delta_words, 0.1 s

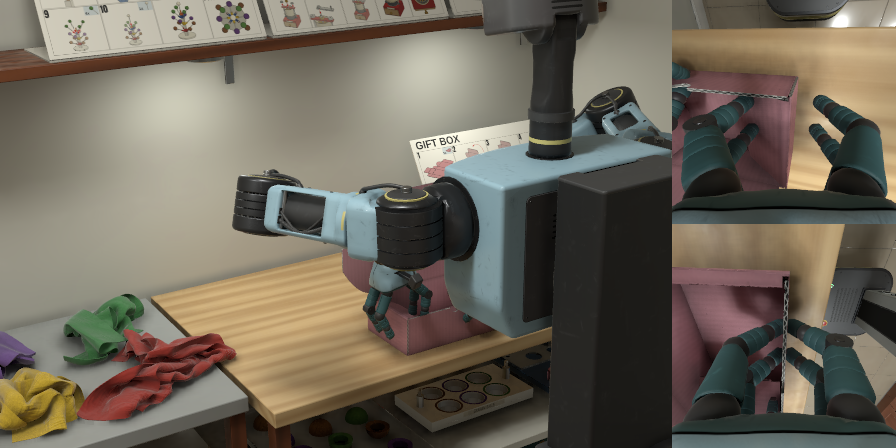R 237 775 1725, -3 100 5, 53 5 -85, 0, tips 18 -4 130, 19 8 130, -19 7 130, -19 -5 130. L 98 768 1681, 16 98 9, -85 18 -49, 61, tips 18 38 131, 19 -39 131, -19 -38 131, -19 38 131. Base. Camera 827, -1 32 95, 100 3 0

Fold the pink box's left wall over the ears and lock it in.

R left 1 down 4 tipaway 0t500524484i500464473m500464472r500533476 L left 1 down 4 tipleft 1 close 1t500500500i500500500m500499500r500500500 B500500500
